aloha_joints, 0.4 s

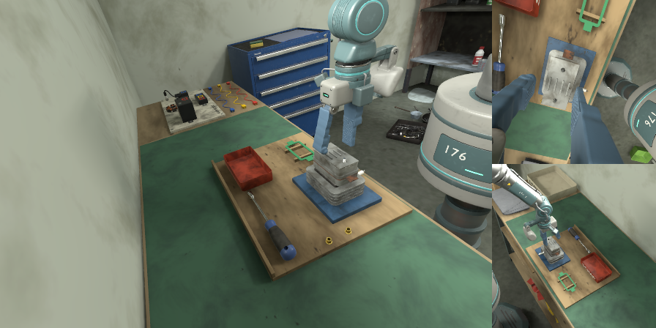R joints 15 23 120 0 36 -100, 470 -116 998, 0 0 -100, -100 10 0, 62. Torso joints 243. Base. Camera 863 238 1317, -29 -77 -57, -87 46 -16
[0.260, 0.408, 2.100, 0.008, 0.630, -1.738, 0.69, 0.243, 0.000, 0.000, 0.000]

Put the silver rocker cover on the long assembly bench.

[0.257, 0.430, 2.099, -0.002, 0.614, -1.727, 0.69, 0.243, 0.000, 0.000, 0.000]
